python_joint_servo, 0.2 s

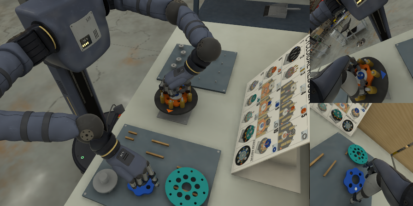R joints 111 67 -122 105 69 -46 44, 569 -347 48, 0 0 -100, 100 7 0, 69, tips 15 -11 124, 15 104 124, 6 44 74, -10 40 66, -22 39 60. L joints 84 5 -78 55 116 -101 -95, 521 -25 75, 0 0 -100, 86 51 0, 16, tips 17 -25 107, 17 -69 108, 6 -43 68, -10 -41 59, -22 -41 54. Torso joints 642. Base. Camera 830 -571 707, -41 55 -73, 85 51 -9
right.servo_j([1.943, 1.178, -2.129, 1.832, 1.209, -0.808, 0.763])
right.gripper.move(0.069)
right.move_thumb(0.015, -0.011, 0.124)
right.move_index(0.015, 0.104, 0.124)
right.move_middle(0.006, 0.044, 0.074)
right.move_ring(-0.010, 0.040, 0.066)
right.move_little(-0.022, 0.039, 0.060)
left.servo_j([1.467, 0.086, -1.363, 0.952, 2.018, -1.763, -1.662])
left.gripper.move(0.016)
left.move_thumb(0.017, -0.025, 0.107)
left.move_index(0.017, -0.069, 0.108)
left.move_middle(0.006, -0.043, 0.068)
left.move_ring(-0.010, -0.041, 0.059)
left.move_little(-0.022, -0.041, 0.054)
torso.move(0.642)
base.move(0.000, 0.000, 0.000)

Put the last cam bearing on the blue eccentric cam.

right.servo_j([1.943, 1.179, -2.129, 1.833, 1.208, -0.808, 0.764])
right.move_thumb(0.016, -0.010, 0.124)
right.move_ring(-0.010, 0.041, 0.066)
right.move_little(-0.021, 0.039, 0.060)
left.servo_j([1.496, 0.090, -1.340, 0.960, 2.032, -1.787, -1.628])
left.gripper.move(0.018)
left.move_thumb(0.017, -0.022, 0.107)
left.move_index(0.017, -0.072, 0.108)
left.move_middle(0.006, -0.044, 0.073)
left.move_ring(-0.010, -0.041, 0.062)
left.move_little(-0.021, -0.039, 0.056)
